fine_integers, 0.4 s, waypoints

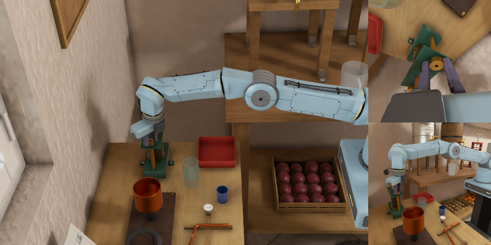R 802 -49 168, 9 -3 -100, 71 71 4, 25. Camera 545 1181 1224, 10 -78 -62, -100 -7 -6
80152,-4876,16817,11701,28130,37,2503

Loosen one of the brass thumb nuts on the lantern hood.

79553,-5025,16789,13724,27292,117,4248
